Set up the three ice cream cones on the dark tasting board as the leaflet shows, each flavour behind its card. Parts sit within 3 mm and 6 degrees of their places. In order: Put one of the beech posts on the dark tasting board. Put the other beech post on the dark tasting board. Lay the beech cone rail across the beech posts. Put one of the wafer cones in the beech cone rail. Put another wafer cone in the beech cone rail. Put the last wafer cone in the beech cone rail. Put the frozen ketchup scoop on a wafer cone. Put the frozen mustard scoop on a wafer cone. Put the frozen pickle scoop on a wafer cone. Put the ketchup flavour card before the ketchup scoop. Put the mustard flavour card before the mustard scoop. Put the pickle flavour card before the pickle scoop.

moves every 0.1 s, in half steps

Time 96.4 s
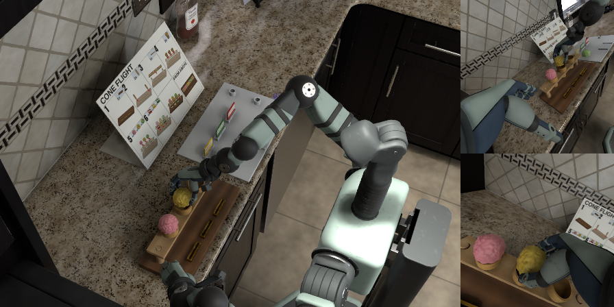C552 R473835474476591466417499556050t513508605i518570606m503571605r489565602e556770516 L481812399530591529570500429080t513510603i518411604m503410605r489410602e526796331

hold
hold
R504498503
hold
R503498505
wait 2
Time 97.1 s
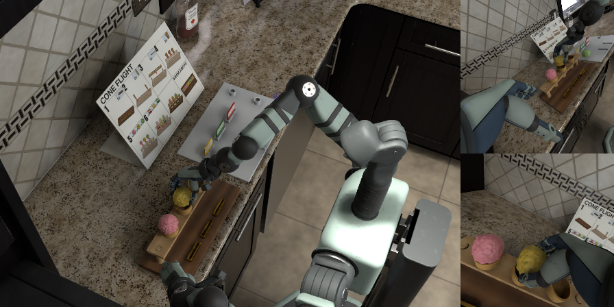C552 R473835475476591466417499556050t513508605i518570606m503571605r489565602e556770516 L481812400530591529570500429080t513510603i518411604m503410605r489410602e526796331

hold
R504506501
R504516499
R504520499
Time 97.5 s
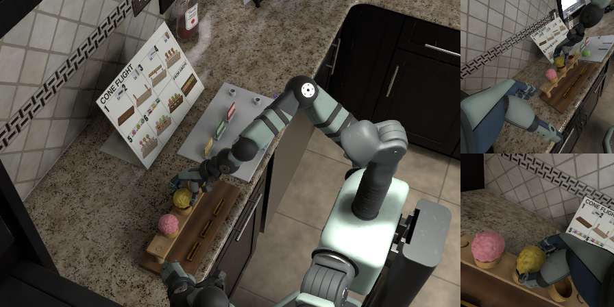C552 R473838474476591466417499556050t513508605i518570606m503571605r489565602e555771516 L481812400530591529570500429080t513510603i518411604m503410605r489410602e526796331

R504518501
R502510500
R502504500t501505500i499496500
Rt500502500i500499500m500499500
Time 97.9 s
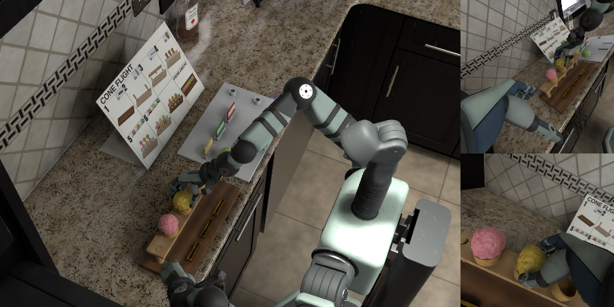C552 R473840474476591466417499556051t513507605i518571606m503571605r489565602e554772516 L481812400530591529570500429080t513510603i518411604m503410605r489410602e526796331

R504500501t500499500i500501500m500501500
Rr500501500
Rt500499500i500501500m500501500r500502500
Rt500499500i500501500m500502500
Rt500497500i500503500m500503500r500504500
Rt500495500i500505500m500505500r500507500
Rt500496500i500504500r500509500
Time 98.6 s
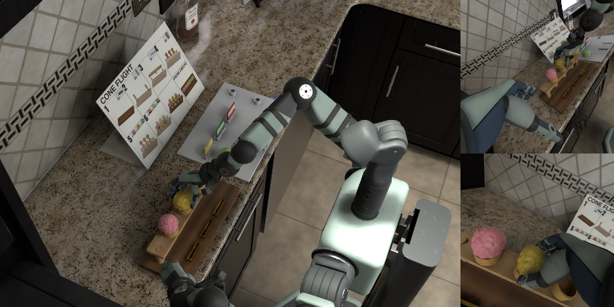C552 R473840474476591466417499556059t513504605i518575606m503575605r489570602e554772516 L481812400530591529570500429080t513510603i518411604m503410605r489410602e526796331

Rr500508500
R504496503t500498500i500502500m500502500r500506500
R505484505
R505468505t500498500i500502500m500502500r500502500
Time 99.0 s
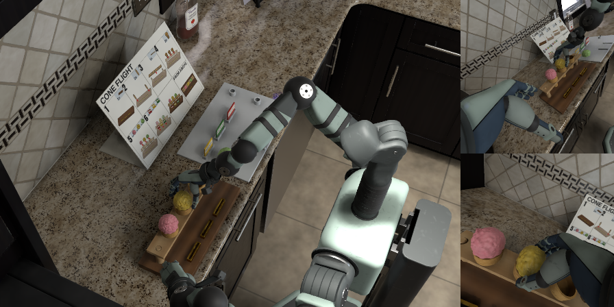C552 R473839475476591466417499556065t513500605i518578606m503578606r489579603e555771517 L481812400530591529570500429080t513510603i518411604m503410605r489410602e526796331

R507452507t500498500i500502500m500502500r500502500
R512448514
R523472536500502500500
R536506560500504500500t500499500i500501500m500502500r500501500
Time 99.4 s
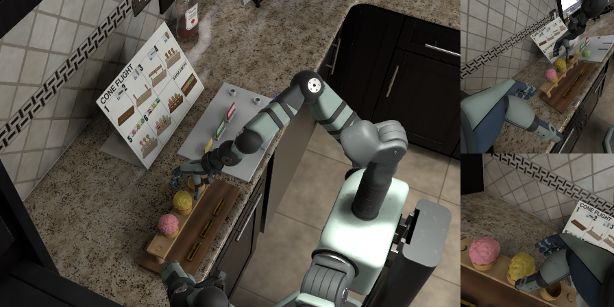C552 R475831478476591466417499556069t513498605i518580606m503580606r489580603e560767519 L481812399530591529570500429080t513510603i518411604m503410605r489410602e526796331

R546528579500512500500e530512559
R553532586500518500500t500499500i500501500r500501500e533514557
R555534586500518500500e535514553
R553532584500518500500t500499500i500501500m500501500r500501500e539516552
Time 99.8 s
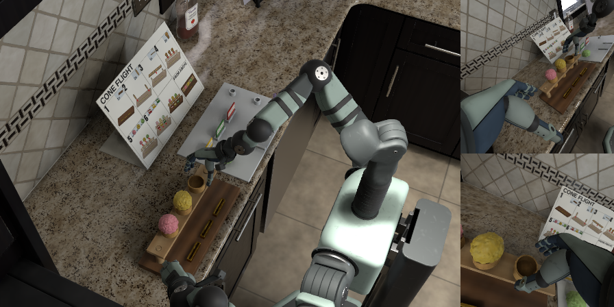C552 R485837495472591468424499565071t513497604i518581606m503581606r489581603e567769532 L481812400530591529570500429080t513510603i518411604m503410605r489410602e526796331

R553532584500516500500
R553534584500514498500t500499500m500501500r500502500
R553534586500514498500
R553532586502516500500t500499500i500501500m500501500
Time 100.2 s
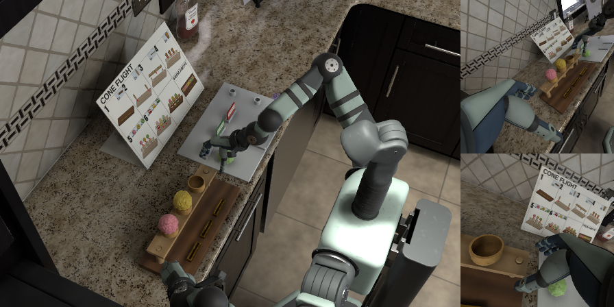C552 R495844513470591472431500573073t512496604i518582606m503582606r489583603e577774543 L481812400530591529570500429080t513510603i518411604m503410605r489410602e526796331

R553532586502518500500
R553532584500520500500t500499500m500501500r500501499e551532541
R550532580500518500500e551536539
R545528571500514500500e550534533
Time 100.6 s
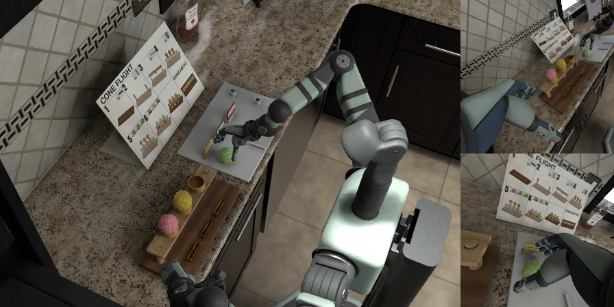C552 R505851531466591476442499581076t512495604i518583606m503583606r489584602e589780552 L481812400530591529570500429080t513510603i518411604m503410605r489410602e526796331

R535520555
R523512538
R512506518
R505500505
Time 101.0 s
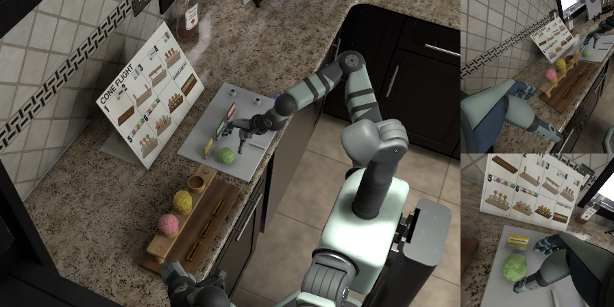C552 R510855540465591477444499583076t512495604i518583606m503583606r489584602e596784556 L481812400529591529570500429080t513510603i518411604m503410605r489410602e526796331

hold
hold
hold
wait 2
R500500498
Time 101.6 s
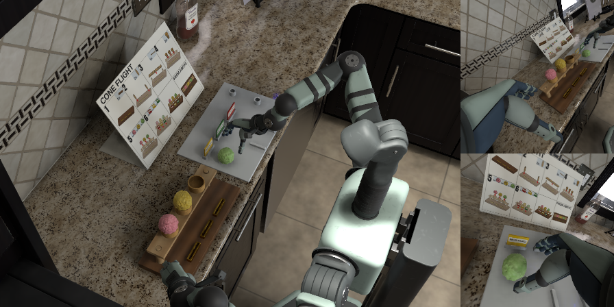C552 R510855540465591477444499583076t512495604i518583606m503583606r489584602e596784556 L481812400530591529570500429080t513510603i518411604m503410605r489410602e526796331

hold
hold
hold
R498508498t500502500i499499500m500499500r500499500
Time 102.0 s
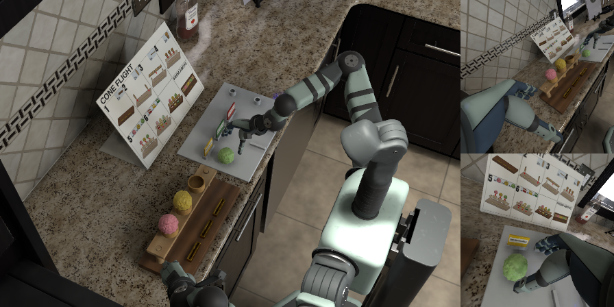C552 R510855539465591477444499583076t512495604i518583606m503583606r489584602e596784556 L481812400530591529570500429080t513510603i518411604m503410605r489410602e526796331

R495518495t500504501r500496500
R489528492t500501500r500497500
R487534490t500503500i500497500m500496500r500497500
R487536488t500502500i500499500m500499500
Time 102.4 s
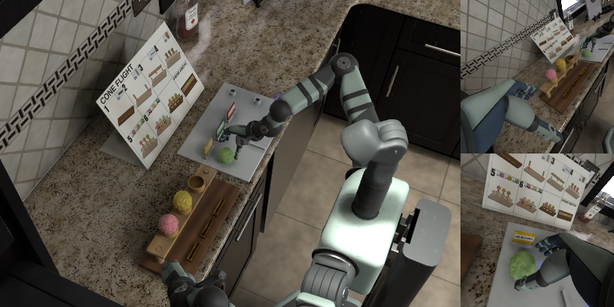C552 R507861538466591477444499583069t513498605i517580606m503580606r489580602e591786555 L481812400530591529570500429080t513510603i518411604m503410605r489410602e526796331

R489534490t500505501i500498501m500499500r500498500
R491530493t500501500i500499500m500498500
R495524493500500500500i500501500m500500499
R499514496t500504500i500499500m500499500
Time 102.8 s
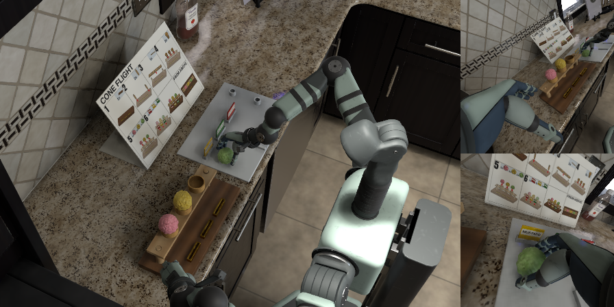C552 R505867536466591477444499583067t513501605i517580606m503580605r489579602e586788554 L481812400530591529570500429080t513510603i518411604m503410605r489410602e526796331

Rt500498499i500502499m500499500
Rt500499499i500498499
Rt500501500i500501500r500497500
R502498500t500508501i500498501m500497500r500495500
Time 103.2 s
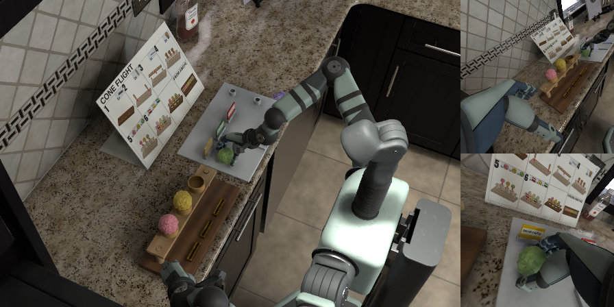C552 R505868536466591477444499583065t513502605i517580606m503578605r489577602e585788554 L481812400529591529570500429080t513510603i518411604m503410605r489410602e526796331

Rt500503500i500497500r500497500
Rt500504500i500493500m500494500r500495500
Ri500492499r500494500
Rt500503500i500491500m500495500
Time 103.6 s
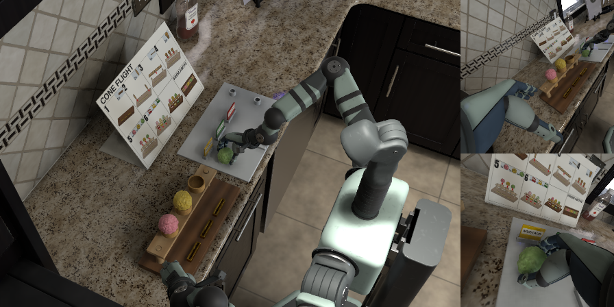C552 R505868536466591477444499583053t513506605i517572605m503573605r489571602e585788554 L481812400530591529570500429080t513510603i518411604m503410605r489410602e526796331

Rt500503500i500497500m500495500r500496500
Rt500499500i501500500m500499500r500497500
Rt500504500i500498500r500497500
Rt500507500i500497500
R502496500m500499500
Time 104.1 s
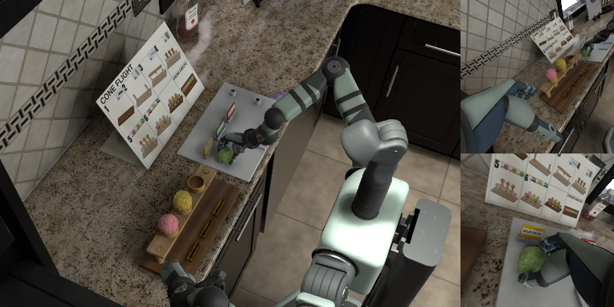C552 R505867536466591477444499583051t513508605i518571606m503571605r489567602e585788554 L481812400530591529570500429080t513510603i518411604m503410605r489410602e526796331

R502486500i500496500m500497500r500499500
R499472496
R492456483500498500500r500499500
R484444468500496500500i500495499
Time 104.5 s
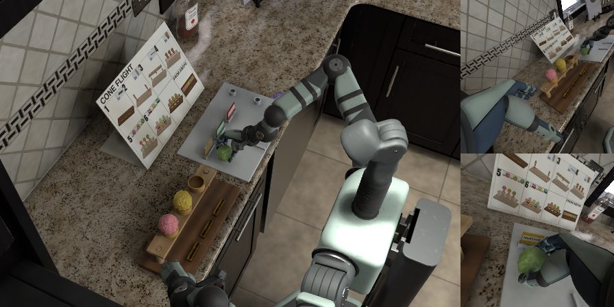C552 R503861534466591477443499582050t512508605i518570606m503571606r489566602e585785553 L481812400530591529570500429080t513510603i518411604m503410605r489410602e526796331

R478430455500494500500e479462475
R473420448500492500500
R469418443500490500500
R468422439500488500500
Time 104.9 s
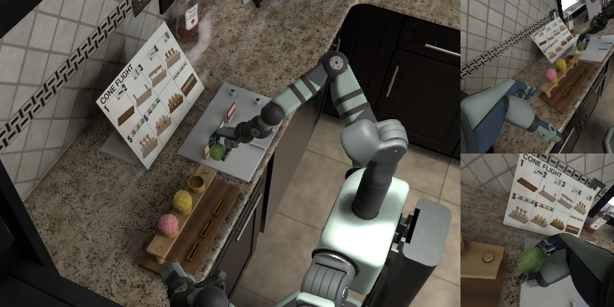C552 R497845522467591475438499579050t512507605i518569605m503570606r489565602e581776547 L481812400530591529570500429080t513510603i518411604m503410605r489410602e526796331

R467426435500486500500
R465428433500482500500
R463434430498480500500
R463446430498478500500
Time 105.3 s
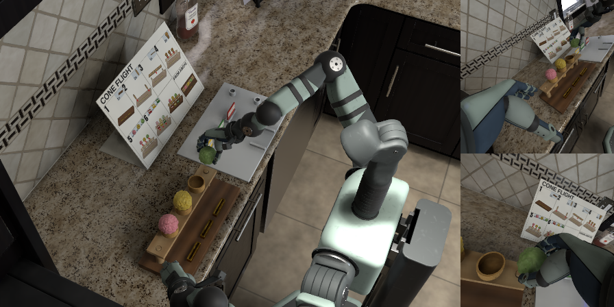C552 R489831507471591471429500570050t512507605i518569605m503570606r489565602e576768538 L481812399530591529570500429080t513510603i518411604m503410605r489410602e526796331

R463472430500484500500e461494464
R467498435500490502500e453504463
R475520450500494500500
R484526468500494500500t501507499i500497500
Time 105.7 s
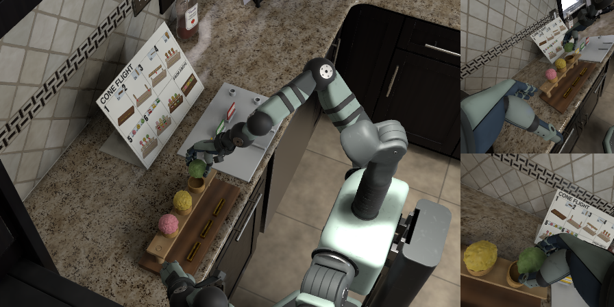C552 R483831495474591469423500564050t512507605i518570605m503570606r489565602e568767530 L481812399530591529570500429080t513510603i518411604m503410605r489410602e526796331

R494528485
R500524498
R504514501
R504504501
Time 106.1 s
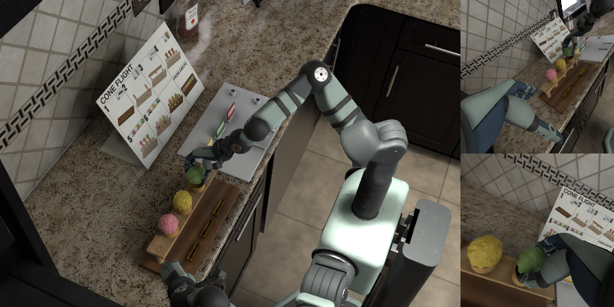C552 R482836494474591468423500563050t513508604i518570605m503570606r489565602e565769529 L481812400529591529570500429080t513510603i518411604m503410605r489410602e526796331

hold
hold
hold
hold
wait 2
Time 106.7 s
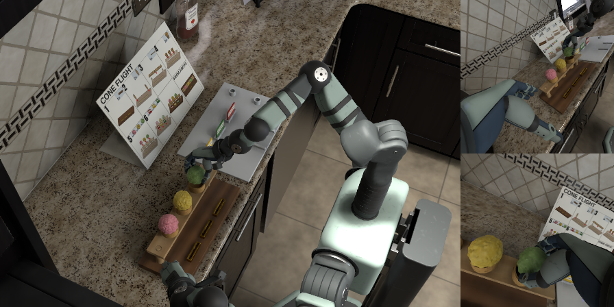C552 R482836493474591469423500563050t513508604i518570605m503570606r489565602e565769529 L481812400530591529570500429080t513510603i518411604m503410605r489410602e526796331

R502506498
R503514496
R503518496
R502516500
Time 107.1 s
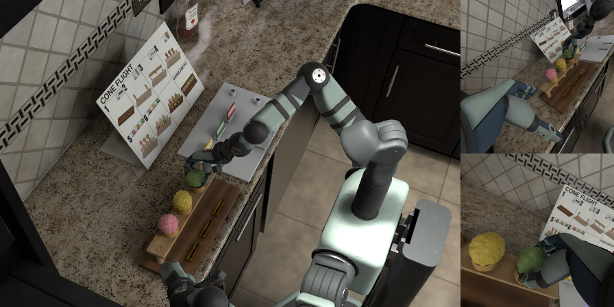C552 R482839493474591469423500563050t513508604i518570605m503570606r489565602e564770529 L481812399530591529570500429080t513510603i518411604m503410605r489410602e526796331

R502512500
R504508501t500505500
Rt500502500i500499500m500499500
Rt500499500i500501500m500501500
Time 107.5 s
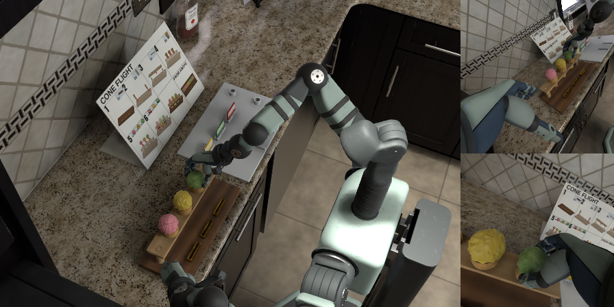C552 R482840493474591469423500563051t513507604i518570605m503571606r489565602e564771529 L481812400530591529570500429080t513510603i518411604m503410605r489410602e526796331

Rr500501500
Rt500499500i500501500m500501500r500502500
Rt500499500i500501500m500502500
Rt500497500i500503500m500503500r500504500
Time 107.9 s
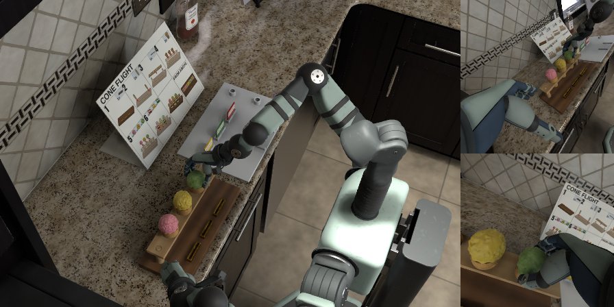C552 R482840493474591469423500563054t513506604i518572605m503573606r489567602e564771529 L481812400530591529570500429080t513510603i518411604m503410605r489410602e526796331

Rt500495500i500506500m500506500r500508500
Rm500504500r500509500
Rr500507500
R504496503
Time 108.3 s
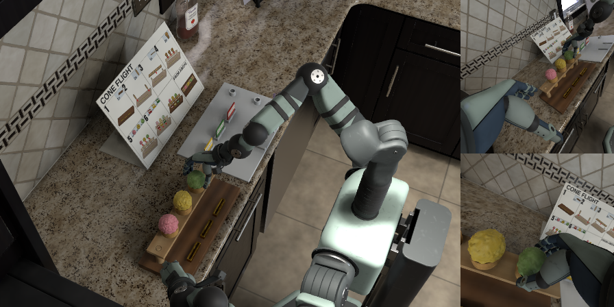C552 R482840493474591469423500563063t513501604i518577605m503577606r489577602e564771529 L481812400530591529570500429080t513510603i518411604m503410605r489410602e526796331

R504482503t500499500i500501500m500502500r500503500
R507466505m500501500
R511452512t500498500i500503500m500503499r500503500
R513450522t500498500
